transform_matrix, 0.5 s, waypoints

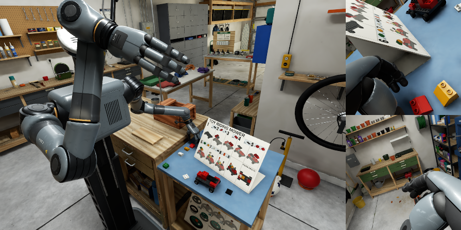R 537 12 1608, 33 75 -57, 91 -41 -1, 96, tips 17 -13 122, 29 106 123, 6 107 125, -18 107 121. L 167 601 879, -1 0 -100, -99 12 1, 55, tips 17 -11 123, 27 -82 124, 6 -83 124, -13 -40 66. Base. Camera 832 -306 1687, -61 65 -46, 75 66 -7
right matrix: 0.238 0.914 0.329 0.537 0.517 -0.406 0.753 0.012 0.822 -0.009 -0.569 1.608; gripper: 0.096; thumb: 0.017 -0.013 0.122; index: 0.029 0.106 0.123; middle: 0.006 0.107 0.125; ring: -0.018 0.107 0.121
left matrix: -0.123 -0.992 -0.013 0.167 -0.992 0.123 0.001 0.601 0.000 0.013 -1.000 0.879; gripper: 0.055; thumb: 0.017 -0.011 0.123; index: 0.027 -0.082 0.124; middle: 0.006 -0.083 0.124; ring: -0.013 -0.040 0.066
base: 0.000 0.000 0.000

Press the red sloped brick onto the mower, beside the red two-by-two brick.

right matrix: 0.239 0.914 0.329 0.537 0.515 -0.406 0.755 0.013 0.823 -0.011 -0.568 1.608; index: 0.029 0.106 0.124
left matrix: -0.130 -0.991 -0.012 0.167 -0.992 0.130 0.001 0.591 0.000 0.012 -1.000 0.838; gripper: 0.039; thumb: 0.017 -0.019 0.123; index: 0.026 -0.074 0.124; middle: 0.006 -0.073 0.124
